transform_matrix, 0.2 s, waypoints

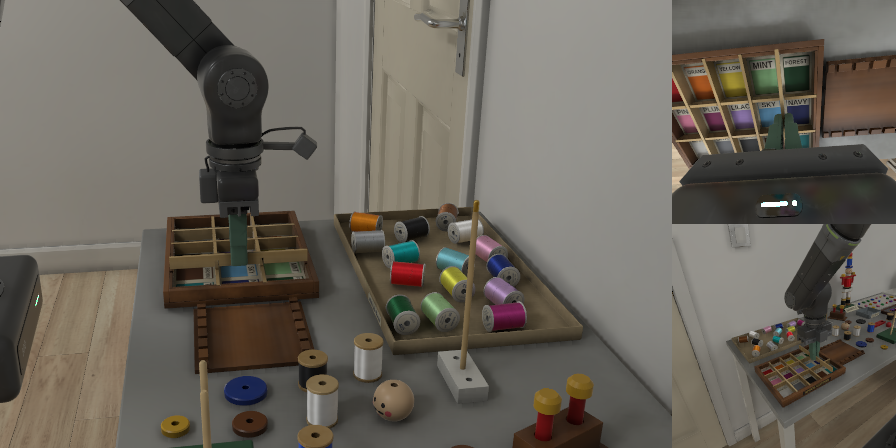R 442 -42 44, 0 0 -100, -5 -100 0, 3. Base. Camera 357 -985 471, 20 90 -38, 98 -22 1
matrix: 0.999 -0.046 -0.001 0.442 -0.046 -0.999 -0.001 -0.042 -0.001 0.001 -1.000 0.044; gripper: 0.003
base: 0.000 0.000 0.000

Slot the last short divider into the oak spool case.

matrix: 0.999 -0.046 -0.001 0.443 -0.046 -0.999 -0.001 -0.042 -0.001 0.001 -1.000 0.040; gripper: 0.000
